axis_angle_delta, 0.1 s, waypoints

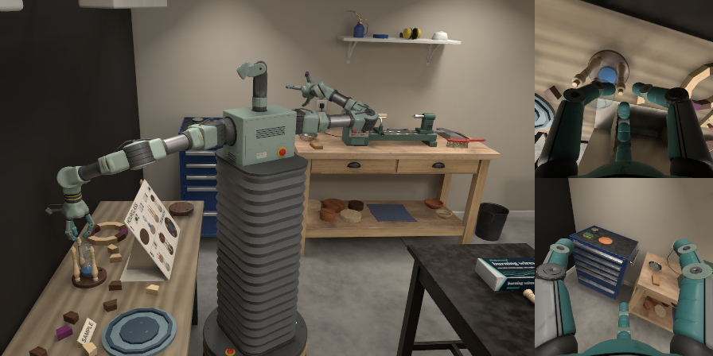R 385 -512 588, 96 -19 -19, -24 -92 -29, 142, tips 0 -82 147, 71 41 147, -71 41 147. L 92 772 174, 1 0 -100, 97 25 1, 28, tips 0 22 145, 19 -12 145, -19 -10 145. Base. Camera -1510 1017 1014, 76 -53 -37, -56 -83 4

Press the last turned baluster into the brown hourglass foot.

right position: 0.0 0.0 -0.1; rotation: 0.95 -0.32 0.05 0.1
left position: 6.4 -3.1 3.0; rotation: 0.35 -0.69 -0.64 11.6; gripper: 5.5; thumb: 0.0 1.3 0.2; index: 1.2 -0.6 0.2; middle: -1.2 -0.7 0.2
base: 0.0 0.0 -0.1
